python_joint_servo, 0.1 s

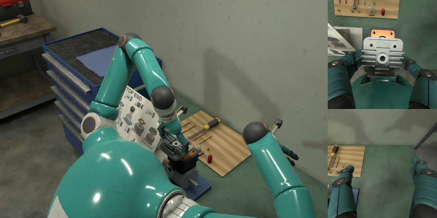R joints 32 123 29 131 -83 67 -30, 462 -253 306, 70 6 -72, 8 -100 0, 126, tips 0 -75 146, 12 74 147, -12 74 147. L joints 164 50 -78 130 -54 82 23, 264 11 268, 27 1 -96, 1 -100 0, 84, tips 0 51 145, 12 -50 147, -12 -49 147. Torso joints 381. Base. Camera -290 -567 1017, 52 61 -60, 76 -65 0
right.servo_j([0.566, 2.142, 0.507, 2.287, -1.443, 1.163, -0.517])
right.gripper.move(0.126)
right.move_thumb(0.000, -0.075, 0.146)
right.move_index(0.012, 0.074, 0.147)
right.move_middle(-0.012, 0.074, 0.147)
left.servo_j([2.860, 0.871, -1.355, 2.261, -0.946, 1.437, 0.409])
left.gripper.move(0.084)
left.move_thumb(0.000, 0.051, 0.145)
left.move_index(0.012, -0.050, 0.147)
left.move_middle(-0.012, -0.049, 0.147)
torso.move(0.381)
base.move(0.000, 0.000, 0.000)

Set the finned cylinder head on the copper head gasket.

right.servo_j([0.567, 2.142, 0.507, 2.287, -1.443, 1.164, -0.517])
left.servo_j([2.778, 0.871, -1.311, 2.240, -0.998, 1.492, 0.402])
left.gripper.move(0.069)
left.move_thumb(0.000, 0.028, 0.144)
left.move_index(0.012, -0.030, 0.146)
left.move_middle(-0.012, -0.030, 0.146)
